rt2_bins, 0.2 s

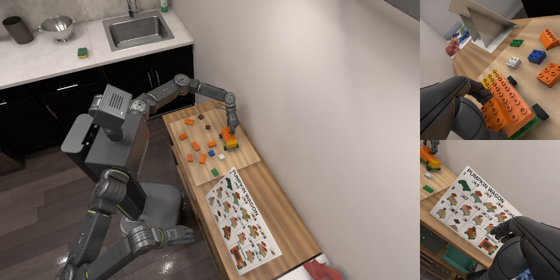R 361 -338 1152, 0 0 -100, 91 42 0, 81, tips 13 -10 103, 18 89 104, 3 90 105, -11 90 102, -24 88 86. L 547 361 916, -1 0 -100, -38 93 1, 47, tips 12 -9 104, 20 -68 105, 5 -69 104, -8 -36 47, -18 -35 43. Base. Camera 480 -497 2068, -4 55 -83, 99 10 2

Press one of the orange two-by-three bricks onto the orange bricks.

0 128 128 128 128 128 128 0 128 128 128 128 128 128 128 128 128 128 128 128 128 128 128 128 128 132 128 128 128 77 128 134 128 128 123 128 128 122 129 128 128 129 128 129 130 128 128 128
